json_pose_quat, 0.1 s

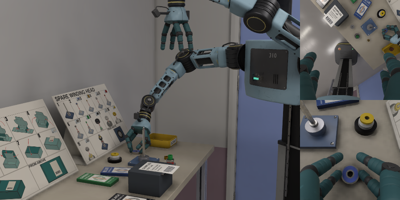R 512 -342 27, 49 45 -74, 67 -74 0, 21, tips 19 -19 131, 19 19 131, -19 23 132, -19 -23 132. L 469 -72 458, 0 0 -100, 0 -100 0, 112, tips 19 66 131, 19 -66 131, -19 -66 131, -19 66 131. Base. Camera 1129 1090 498, -43 -89 -17, -90 43 -1
{"right": {"position": [0.512, -0.342, 0.027], "rotation": [0.130, -0.871, -0.338, -0.333], "gripper": 0.021, "thumb": [0.019, -0.019, 0.131], "index": [0.019, 0.019, 0.131], "middle": [-0.019, 0.023, 0.132], "ring": [-0.019, -0.023, 0.132]}, "left": {"position": [0.469, -0.072, 0.458], "rotation": [0.001, -1.000, 0.000, 0.000], "gripper": 0.112, "thumb": [0.019, 0.066, 0.131], "index": [0.019, -0.066, 0.131], "middle": [-0.019, -0.066, 0.131], "ring": [-0.019, 0.066, 0.131]}, "base": [0.000, 0.000, 0.000]}

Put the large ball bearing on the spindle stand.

{"right": {"position": [0.513, -0.340, 0.037], "rotation": [0.130, -0.871, -0.337, -0.333], "gripper": 0.010, "thumb": [0.019, -0.014, 0.128], "index": [0.019, 0.008, 0.126], "middle": [-0.019, 0.007, 0.126], "ring": [-0.019, -0.007, 0.126]}, "left": {"position": [0.470, -0.072, 0.458]}}
